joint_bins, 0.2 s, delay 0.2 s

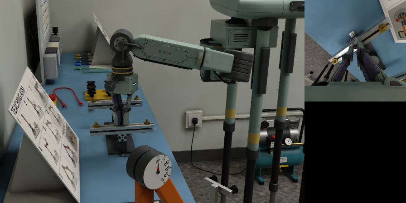R joints -88 104 77 95 75 101 -63, 623 322 964, 0 0 -100, 81 -59 0, 9. Torso joints 618. Base. Camera 740 1611 1452, -15 -94 -32, -99 16 1

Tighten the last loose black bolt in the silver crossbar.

127 132 132 127 124 125 220 0 127 128 128 128
